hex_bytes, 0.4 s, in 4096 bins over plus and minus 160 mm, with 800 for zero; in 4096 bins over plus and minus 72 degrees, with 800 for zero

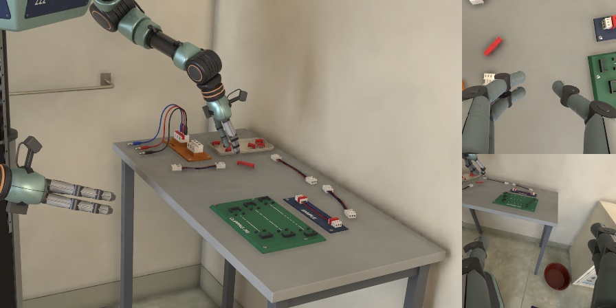R -225 507 1129, 78 33 53, 61 -20 -77, 126, tips 0 -75 146, 12 74 147, -12 74 147. L 44 624 1784, 38 92 13, 29 2 -96, 34, tips 0 26 146, 12 -25 146, -12 -25 146. Base. Camera 736, 2 34 94, 100 -6 0

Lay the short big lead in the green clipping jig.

80080080080080080000080080080080080080080080080074844E9E2856746815BBC800800800800800800800800800800800800
